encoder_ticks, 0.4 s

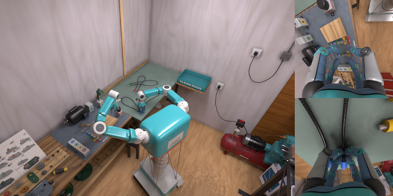R joints 82 36 -72 92 91 -90 -152, 452 -93 871, -10 1 -100, -72 -69 7, 8, tips 0 -10 121, 10 0 121, 0 11 122, -11 0 122. L joints 111 82 -67 113 -68 100 -76, 399 290 1154, 24 1 -97, -69 -70 -18, 34, tips 0 24 123, 23 0 123, 0 -24 123, -24 0 123. Torso joints 384. Base. Camera -589 772 2226, 56 -51 -65, -65 -76 4
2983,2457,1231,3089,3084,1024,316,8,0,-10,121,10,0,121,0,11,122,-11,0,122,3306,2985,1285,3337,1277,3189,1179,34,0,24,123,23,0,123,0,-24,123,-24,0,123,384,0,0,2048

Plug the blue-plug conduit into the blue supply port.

2989,2480,1243,3106,3098,1010,313,0,0,9,109,-16,0,102,0,-17,101,18,0,100,3306,2985,1285,3337,1277,3190,1180,34,0,24,123,24,0,123,0,-23,123,-24,0,123,384,0,0,2048
